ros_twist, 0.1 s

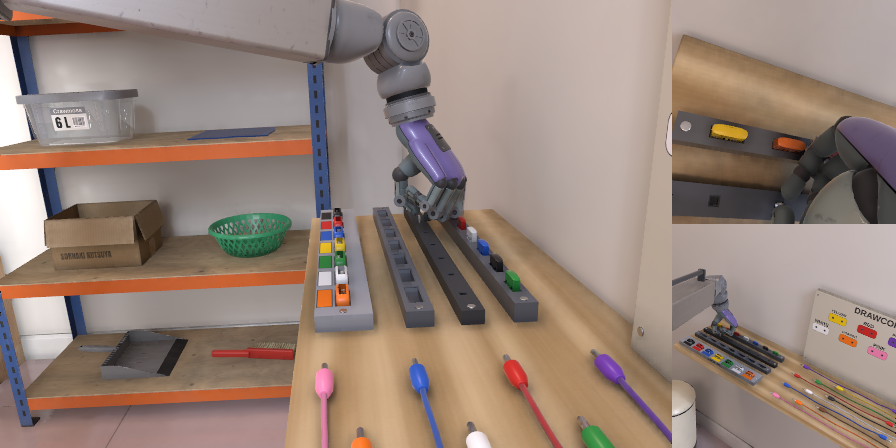R 690 446 15, -38 8 -92, 88 -26 -39, 0, tips 18 38 104, 19 58 104, 7 36 87, -9 31 78, -19 32 70. Base. Camera 740 -242 212, -22 94 -28, 98 21 -5

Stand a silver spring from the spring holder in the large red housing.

twist: {linear: {x: 0.000, y: 0.001, z: 0.012}, angular: {x: 0.00, y: 0.00, z: 0.00}}
gripper: {position: 0.000}
thumb: {thumb_x: 0.000, thumb_y: 0.000, thumb_z: 0.000}
index: {index_x: 0.000, index_y: 0.000, index_z: 0.000}
middle: {middle_x: 0.000, middle_y: 0.000, middle_z: 0.000}
ring: {ring_x: 0.000, ring_y: 0.000, ring_z: 0.000}
little: {little_x: 0.000, little_y: 0.000, little_z: 0.000}
cmd_vel: {linear: {x: 0.000, y: 0.000}, angular: {z: 0.00}}
